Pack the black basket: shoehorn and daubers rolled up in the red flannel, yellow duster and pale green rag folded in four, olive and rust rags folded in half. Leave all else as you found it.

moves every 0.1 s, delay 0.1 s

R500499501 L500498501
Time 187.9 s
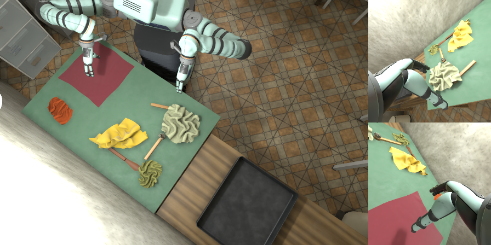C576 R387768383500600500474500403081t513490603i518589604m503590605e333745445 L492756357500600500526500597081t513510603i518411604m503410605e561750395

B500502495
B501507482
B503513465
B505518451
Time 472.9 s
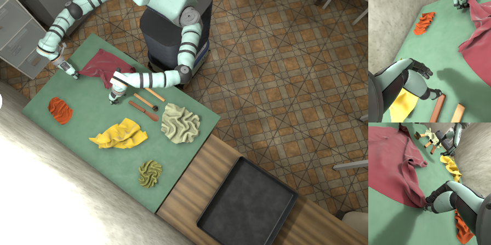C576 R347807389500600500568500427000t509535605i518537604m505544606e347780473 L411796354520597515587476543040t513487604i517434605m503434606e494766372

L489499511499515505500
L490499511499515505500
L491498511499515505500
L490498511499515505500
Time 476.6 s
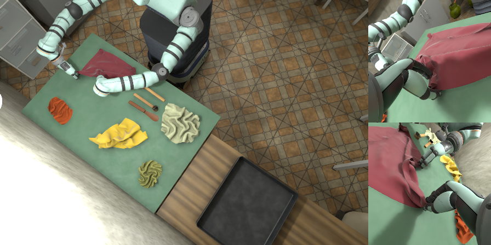C576 R347807389500600500568500427000t509535605i518537604m505544606e347780473 L388810377500600501560501420038t513486604i518435605m503436605e466781383

L504501498t500496500i500505500m500505500
L504501498t500496500i500501500m500505500
L504501498t500496500m500505500
L504501497t500496500m500505500
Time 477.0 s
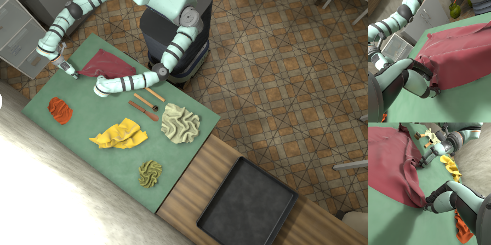C576 R347807390500600500568500427000t509535605i518537604m505544606e347780473 L388810376500600501560501420030t513481605i518435605m503442605e466781382

Lt500496500i500501500m500505500
L503501498t500496500i500501500m500505500
L504501497t500496500m500505500
Lt500496500i500501500m500506500
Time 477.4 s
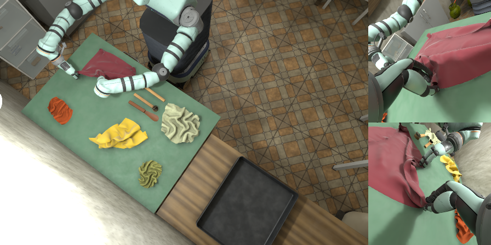C576 R347807390500600500568500427000t509535605i518537604m505544606e347780473 L389810375500600501560501420024t513476605i517433605m503447606e466781382

Lt500496500m500506500
Lt500496500m500501500
Lt500496500i500499500
Lt500496500
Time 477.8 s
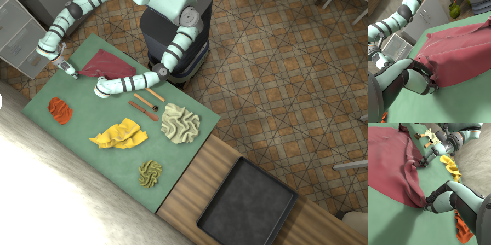C576 R347807390500600500568500427000t509535605i518537604m505544606e347780473 L389810375500600500560500420017t513471605i517435605m503449606e466781382

Lt500496500
Lt500495500
Lt499495500
R501497501 L502499500t499495500
R501496501 L501498500t499494499
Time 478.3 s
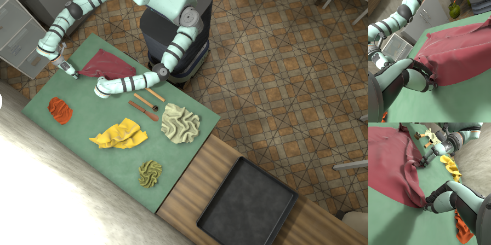C576 R347807389500600500568500427000t509535605i518537604m505544606e347780473 L389810375500600500560500420013t513467605i517434605m503449606e466781382

Lt500493499
R502496501 L502497501t501492498i500504500m500503499
R504492503500499501500 L506491498500497500500t502482492i500513498m501508497
R506488506500498501500 L509484494500493500500t504473483i500521495m501512494
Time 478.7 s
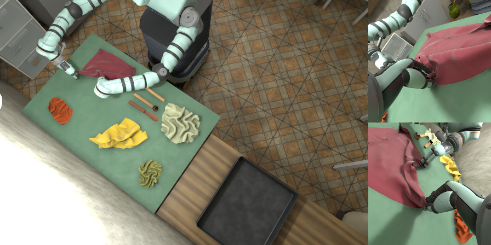C576 R347806389500600500568500427000t509535605i518537604m505544606e346779474 L389809374500600500561500420004t513459604i517436605m503450605e467781381

R507485507500497500500 L511480492500492501500t504472482i500520494m501513494
R507484507500497499500 L511480492500492500500t502476485
R508485507500498500500 L511481492500492500500
R507486507500498500500 L510481492500492500500i499519494
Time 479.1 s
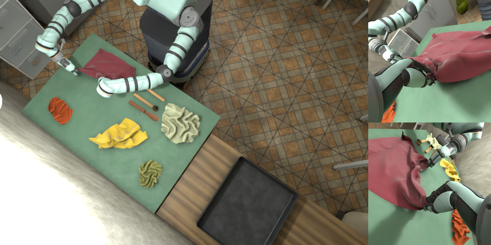C576 R350800392500600500571500430000t509535605i518537604m505544606e345776475 L393802371500600500570500428000t515452601i518440605m504459602e473777378

R506486506500498500500i497481488 L509483493500493500500
R505488505500498500500 L508486494500494500500t502478485
R504493503 L505491497
hold
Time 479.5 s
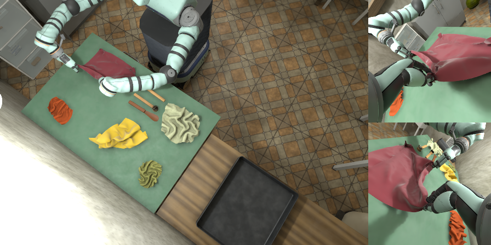C576 R352795394499600499573500432000t509535605i518537604m505544606e345774476 L397795367500600500577500436000t516451601i519440605m504459602e477775376

hold
hold
hold
hold
R505490506499499499500 L506490504501499502500
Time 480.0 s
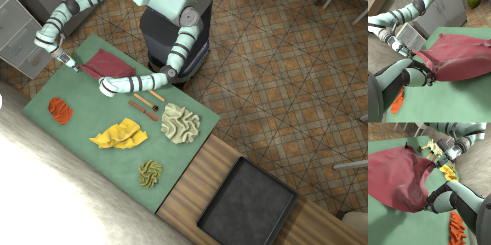C576 R352795394499600500573500432000t509535605i518537604m505544606e345774476 L397795367500600500577500436000t516451601i519440605m504459602e476775376

R509480512497499497500 L511480508502498504500
R513473515495499496500 L515473510503497506500
R514471517494499495500 L516471511503497507500
R515469517494498495500 L517470511504497507500e521494494
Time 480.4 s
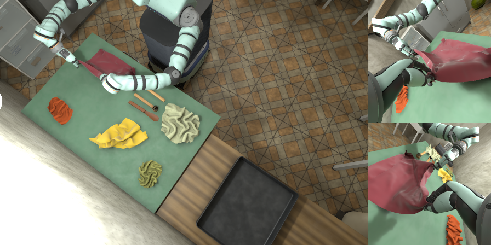C576 R356786399504600494574493433000t509535605i518537604m505544606e341773483 L401786371493600503578507438000t516451601i519440605m504459602e485774373

R515468517494498495500 L517468511504497507500e520493495
R515468518494498495500 L517468511504497507500
R515469518494499495500 L517469512504497507500
R515469518494499495500 L517469513504497507500
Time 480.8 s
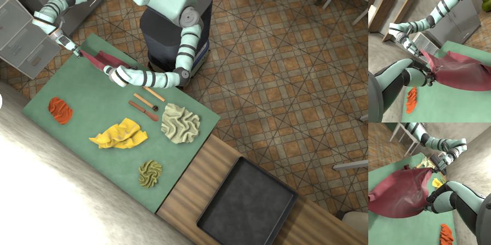C576 R363773406511598485574482436000t509535605i518537604m505544606e339770489 L408773375482598507580519443000t516451601i519440605m504459602e495771371

R515469519494499495500 L517469514504497506500
R514469520495499496500 L517470516503498505500
R514470521496500497500 L517470518502499504500
R515471522497500497500 L517470519502499504500
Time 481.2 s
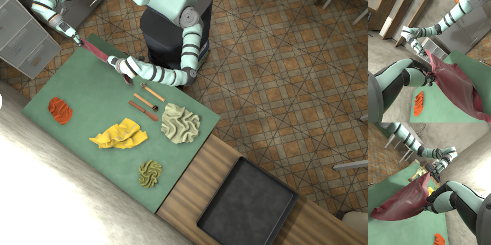C576 R369760414517596477574472438000t509535605i518537604m505544606e337766496 L415760382473596510580528447000t516451601i519440605m504459602e502767371

R515471522497500497500 L517471520502499504500
R515471522497500497500 L517471520502499504500
R514471522497500497500 L517471520502499504500
R514471521497500497500 L517472520502499504500
